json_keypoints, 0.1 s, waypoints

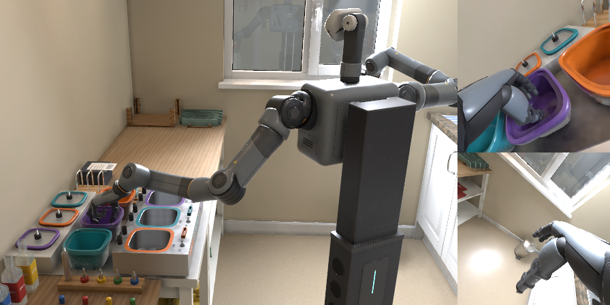R 500 -445 1200, 1 0 -100, 88 -48 1, 96, tips 17 -13 122, 29 106 123, 6 107 125, -18 107 121. L 382 748 926, 5 9 -99, -41 -91 -10, 32, tips 16 -22 124, 26 -71 125, 6 -71 125, -13 -40 66. Base. Camera -1158 977 1767, 85 -39 -36, -42 -91 1
{"right": {"points": [499.2, -444.9, 1319.9, 449.2, -417.4, 1199.5, 550.8, -473.3, 1200.4], "thumb": [16.9, -12.7, 121.9], "index": [29.1, 106.0, 123.5], "middle": [5.6, 107.0, 124.6], "ring": [-18.0, 106.8, 121.1]}, "left": {"points": [375.9, 737.8, 1045.4, 371.2, 724.5, 923.4, 392.7, 771.9, 928.6], "thumb": [16.5, -22.2, 123.6], "index": [25.7, -71.1, 124.6], "middle": [5.6, -71.0, 124.8], "ring": [-13.1, -40.3, 66.5]}, "base": [0.0, 0.0, 0.000]}

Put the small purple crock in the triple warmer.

{"right": {"points": [498.8, -445.1, 1319.8, 448.9, -417.5, 1199.3, 550.5, -473.5, 1200.2]}, "left": {"points": [375.9, 737.1, 1036.0, 371.6, 724.1, 914.0, 393.0, 771.2, 919.3], "thumb": [16.6, -22.1, 123.6], "index": [25.3, -70.6, 124.6], "middle": [5.6, -71.0, 124.1], "ring": [-13.1, -40.2, 66.6]}}
